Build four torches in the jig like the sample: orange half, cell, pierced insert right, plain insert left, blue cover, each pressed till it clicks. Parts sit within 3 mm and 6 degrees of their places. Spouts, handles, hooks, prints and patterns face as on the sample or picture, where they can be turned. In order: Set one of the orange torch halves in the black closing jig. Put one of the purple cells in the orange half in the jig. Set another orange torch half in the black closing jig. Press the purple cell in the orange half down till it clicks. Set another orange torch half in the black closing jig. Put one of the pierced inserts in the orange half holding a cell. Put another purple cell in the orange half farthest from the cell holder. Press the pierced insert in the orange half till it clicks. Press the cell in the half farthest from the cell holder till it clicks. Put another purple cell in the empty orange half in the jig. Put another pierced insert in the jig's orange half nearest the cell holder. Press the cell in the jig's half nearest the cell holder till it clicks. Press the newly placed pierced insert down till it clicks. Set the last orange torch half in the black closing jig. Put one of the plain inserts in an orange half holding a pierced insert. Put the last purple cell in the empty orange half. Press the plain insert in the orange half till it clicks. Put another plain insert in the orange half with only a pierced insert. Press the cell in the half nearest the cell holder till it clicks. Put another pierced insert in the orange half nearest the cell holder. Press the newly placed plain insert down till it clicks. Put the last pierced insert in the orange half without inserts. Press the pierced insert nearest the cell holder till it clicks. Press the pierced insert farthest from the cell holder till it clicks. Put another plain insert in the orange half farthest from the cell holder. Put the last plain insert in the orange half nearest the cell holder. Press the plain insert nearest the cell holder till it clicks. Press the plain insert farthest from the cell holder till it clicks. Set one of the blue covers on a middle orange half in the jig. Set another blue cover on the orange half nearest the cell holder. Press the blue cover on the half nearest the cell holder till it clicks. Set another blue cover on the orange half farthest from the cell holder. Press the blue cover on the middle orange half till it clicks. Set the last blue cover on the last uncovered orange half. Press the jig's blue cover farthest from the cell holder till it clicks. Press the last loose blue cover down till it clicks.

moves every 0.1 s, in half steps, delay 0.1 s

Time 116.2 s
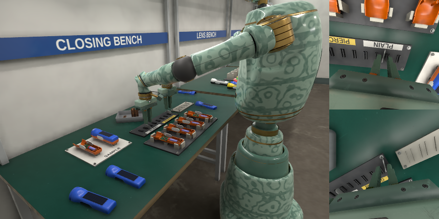C520 R500604533500600500577500563018e559541574 L472603483501600500434500425018e517529430

hold
hold
hold
R503508500 L500506500502502501500
R503518500500498500500 L500514500502504501500
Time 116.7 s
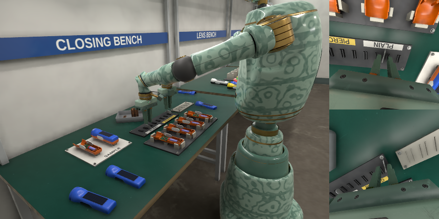C520 R499604533500600500577500563018e559541574 L472603483500600500434500425018e517529430

R501522498 L501520498500504500500
R500520500 L503520500
R502514501 L503514500
R500508500 L500506500
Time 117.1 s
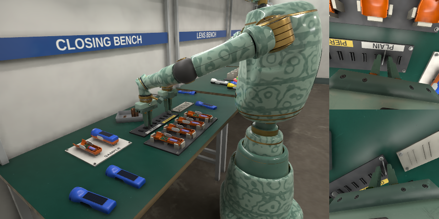C520 R500609533500600500577500564018e559543573 L472608483500600500432500427018e518531431

L500502500
R501500498
hold
hold
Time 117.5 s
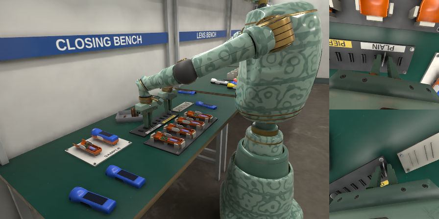C520 R500609533500600500577500564018e559544572 L472608483500600500432500427018e518531432

R502500501500500500482 L500498500500500500482
hold
hold
hold
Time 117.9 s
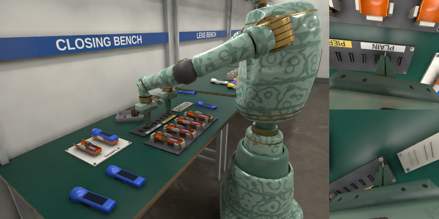C520 R500609533500600500577500564001e559544573 L472608483500600500432500427001e518531432

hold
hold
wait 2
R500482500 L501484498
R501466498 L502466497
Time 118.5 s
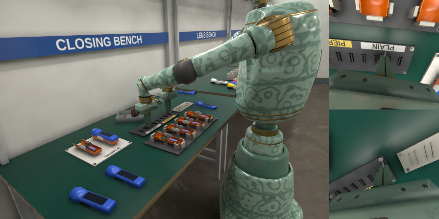C520 R500608533500600500577500564001e559543573 L472607483500600500432500427001e518531431

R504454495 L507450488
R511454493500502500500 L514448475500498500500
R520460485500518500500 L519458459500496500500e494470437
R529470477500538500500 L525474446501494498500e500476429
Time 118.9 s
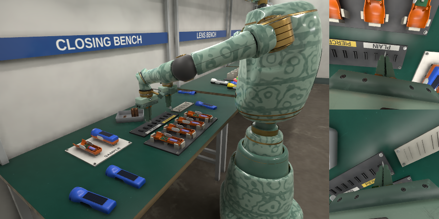C520 R502600532500600500580500560001e559540576 L474598479499600500433499426002e516525422

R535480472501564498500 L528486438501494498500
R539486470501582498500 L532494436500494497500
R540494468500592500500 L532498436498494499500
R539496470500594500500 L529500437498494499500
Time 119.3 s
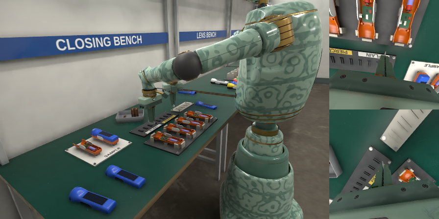C520 R509597526499600501599501511001e559538578 L480596466500600500436500423001e518523406

R540498468498594499500 L529500437500494500500
R540500468498594499500e500502500 L531500438501494498500
R540500468498594499500e498502499 L531500438501494498500
R540500468500594497500e497498495 L529500437498494499500
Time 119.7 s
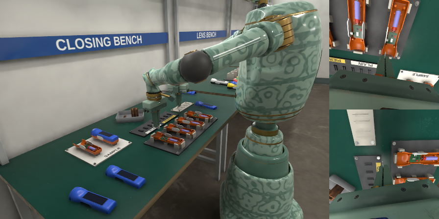C520 R517597519499600500585501447001e559538578 L486596453500600501440500420001e523522393

R540498468501596498500e495494493 L528504438498496499500
R542498466500596500500 L527510443500496500500
R540500468500594500500 L521518460
R540500468498594499500 L512518479498498499500
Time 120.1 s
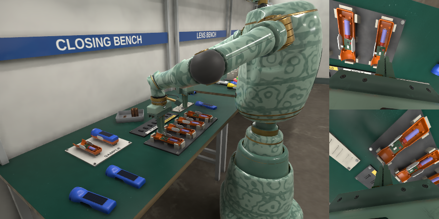C520 R525597512499600501533501405001e558537577 L491598441499600501442500419001e529521383

R540500468498594499500 L505512494
R539502470500592500500 L501504498
R539506470500586500500e492504484
R536512470498576499500e495510483
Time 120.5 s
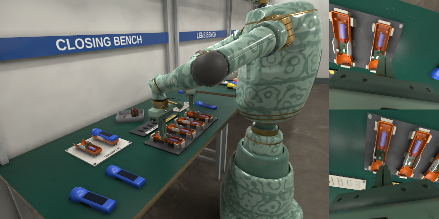C520 R533597506499600501469500405001e556536574 L492600441500600500442500418001e529522383

R526518480498556499500e500514487
R514518488500534500500
R508514496500516500500
hold
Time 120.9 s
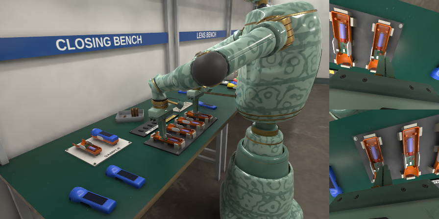C520 R537601503500600500443500418001e556538572 L492600441500600500442500418001e529522383

hold
R500498500
hold
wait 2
R499506502505500504500 L502508501505500507500
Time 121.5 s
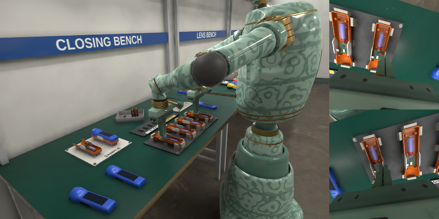C520 R537601503500600500443500418001e556538572 L492600441500600500442500418001e529522383

R499512504510500510500 L502514501510498513500
R500512503510500513500 L503514500510498513500
R502510501509500512500 L502508501509500512500
R503506500502500504500 L502506501503500505500
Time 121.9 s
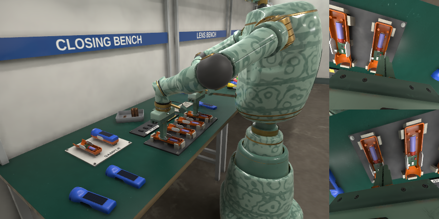C520 R537603503492599506443501418001e555539570 L492602441492599506443500418001e532524379

R504504498497500498500 L503504500497500498500
R501504498493500489500 L501504498493500489500
R501504498491500485500 L501502498490500487500
hold
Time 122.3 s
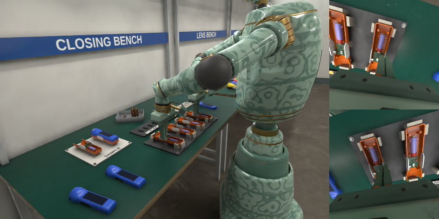C520 R537604503498600503443501418001e556540571 L492603440497600502443500418001e530524382

R502498501497500498500 L502500501498500496500
hold
hold
R500500500
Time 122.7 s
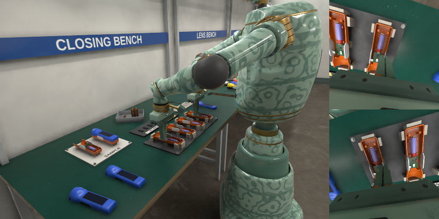C520 R537604503499600501443501418001e556540572 L492604441499600501443500418001e530524383

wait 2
R501500498500500500510 L501498498500500500510
R501500498500500500507 L500498500500500500507
hold
R502498501
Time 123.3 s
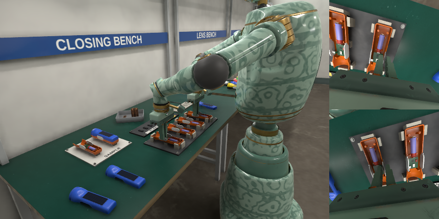C520 R537604503499600501443501418006e556540571 L492603441499600501443500418006e530524383

hold
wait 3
R500498500
R500492500 L501492498
R502484501500498500525 L502484501500502500525
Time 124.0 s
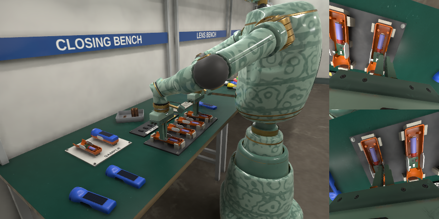C520 R537604503499600501443501418006e556539572 L492603440499600501443500418006e530524382

R502482507500488500500 L504482508500512500500
R505488514501476498500 L506486515498524499500
R507498521502466497500 L508496519498536499500
R508506522502462497500 L508506522500538497500
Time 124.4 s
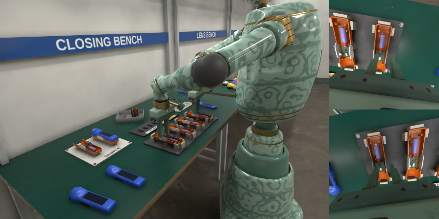C520 R538601506500600502456502410031e556538574 L493600443499600501431500428031e529523383

R506506515501474498500 L506508515501526498500
L502502507500510500500
hold
L500498500500500500500
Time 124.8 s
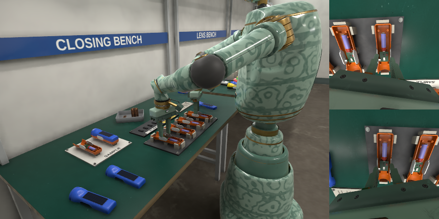C520 R539602507501600503467503406031e557538575 L494602445500600501423501436031e528524385

hold
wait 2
R502502501499500502500 L503502500
R503506502 L503506500
R503510502 L503508500
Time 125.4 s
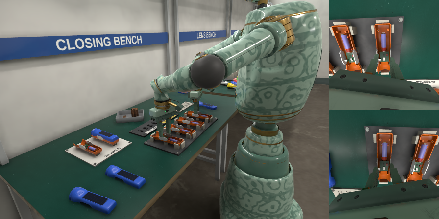C520 R539603508500600502466502406031e558539576 L494602445500600501423501436031e528525385

R502510501501502498500 L500510500503500500500
R502516501 L500516500
R500522500504500498500 L501522498502500497500
R502530501505500497500 L501528498502500497500
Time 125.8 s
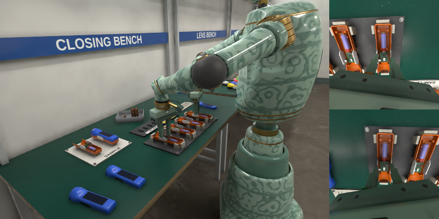C520 R539603508500600503466503406031e558539575 L494602445500600502423502436031e528525385

R502532501 L501532498504500495500
R502524501 L501522498500500497500
R502512501498500499500 L501512498496500499500
R502504501497500500500 L501502498
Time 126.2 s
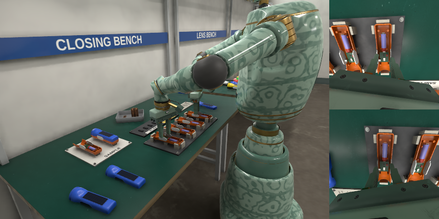C520 R539603508501600503466503406031e557538575 L494602445500600502423501436031e528525385

R502496501 L501496498497500500500
R502494501499500502500 L501494498
L502494501
R502498501500500500500
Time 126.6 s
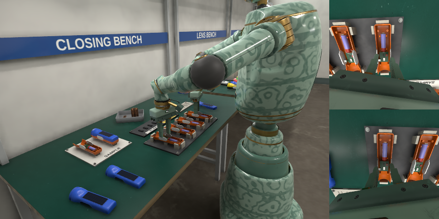C520 R539602508500600501466501406031e558538576 L494602445500600500423501436031e528524385

R500500500
hold
R500498500 L500498500
R501486506 L498486496
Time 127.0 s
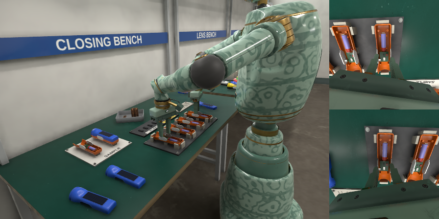C520 R539602508500600502466502406031e558538576 L494601445500600501423501436031e528524385

R500474513500498500522 L494474488500500500522
R500476538500486500500e514488537 L486476469500498500500
R498484567500470500500e531492557 L478484450500496500500
R497494594500452500500e549494577 L473494441500492500500
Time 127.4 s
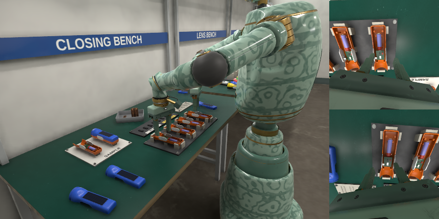C520 R539598515500600502476502403053e560536583 L491597439500600501424501435053e530522381

R494498608500438500500e560492583 L470498438500490500500
R494500615501432498500e567492580 L470502438500490500500
R494502618501430498500 L470502438500490500500
R496502616501430498500 L471502437499490502500
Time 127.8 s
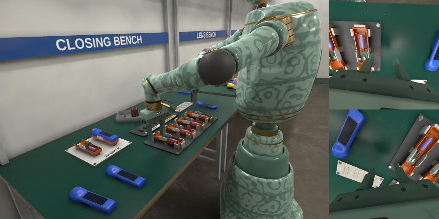C520 R538598538500600501522501402053e574534600 L484597426500600501429501430053e533520377

R496502616500430500500 L471500437499490502500
R496502616500430500500 L471500437500490500500
R494502618500428500500 L470502438500490500500
R494504615501428498500 L470502438499490502500
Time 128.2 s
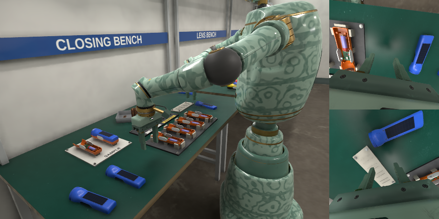C520 R537598563500600501566501425053e589530611 L478597413500600501434501425053e535520374

R494502615500428500500 L471502437499490502500e504496495
R496502616500428500500 L471502437500490500500e497494500
R496502616502430501500 L470500438500490500500
R494502615502430501500 L468502440499490502500
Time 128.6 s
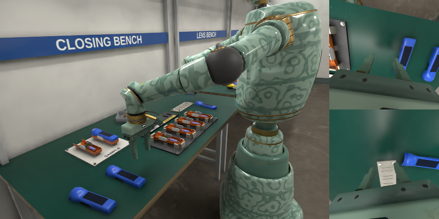C520 R536599587500600500594500466053e599526616 L472598400500600501440501420053e535519374

R496500616502428501500 L470506438499490502500
R497500614500428500500 L471514439499492502500
R496502616502428501500 L475522445499492502500
R494502615502430501500 L484526465
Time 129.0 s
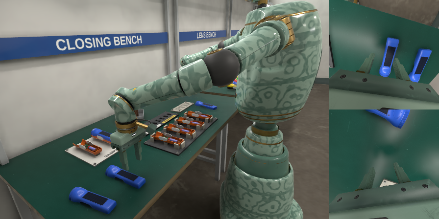C520 R535599611500600500599500516053e604524618 L466601388500600501445500417053e533522377

R494502615502430501500 L494524485
R495502613500428500500 L500514497500498500500
R496506612502428501500 L501506498
R496514596502434501500 L500500500
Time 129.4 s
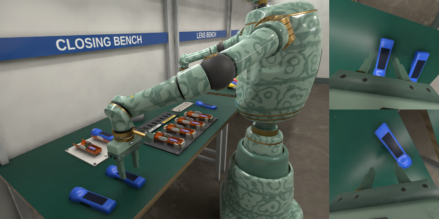C520 R534600634500600499579500562053e601526617 L465604386500600501446501416053e532524379

R495524575502442501500
R495528542502458501500
R499524517502474501500
R500514503502486501500
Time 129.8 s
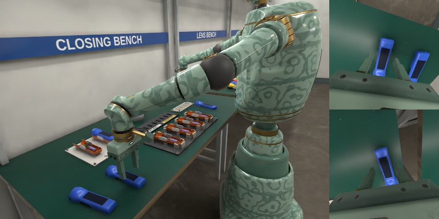C520 R533605645500600499556501583053e595529613 L465604386500600501446500416053e532524379

hold
hold
hold
hold
